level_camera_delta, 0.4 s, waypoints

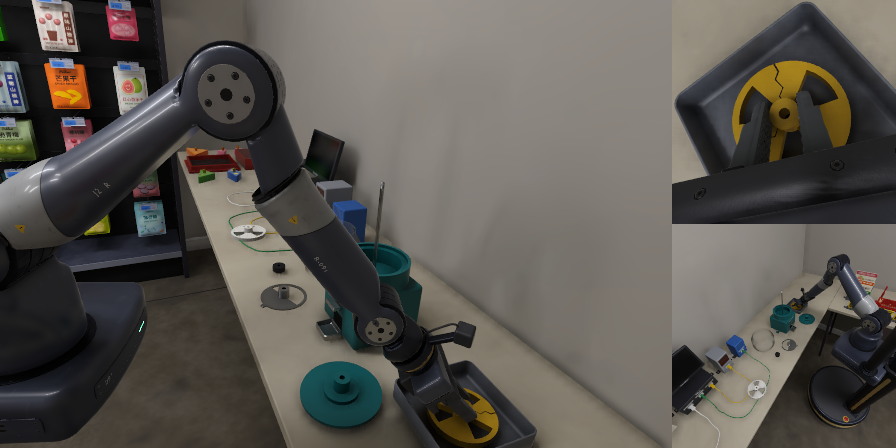R 227 482 448, 68 73 0, 0 1 -100, 25. Camera 518, 2 39 92, 100 -5 0

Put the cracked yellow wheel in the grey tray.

R500504500500500500490
